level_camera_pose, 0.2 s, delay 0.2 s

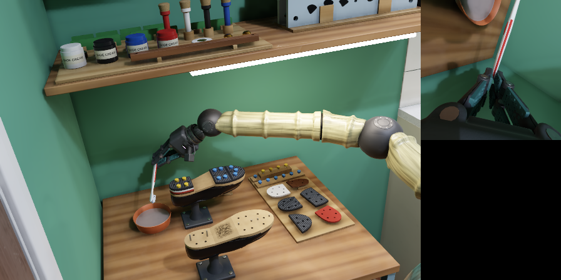R -236 638 1111, -82 56 12, -57 -81 -14, 6. Base. Camera 792, -5 46 88, 100 10 0
R441660528418556512443419486006 B500500500

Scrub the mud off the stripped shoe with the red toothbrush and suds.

R427657523419556518444437447000
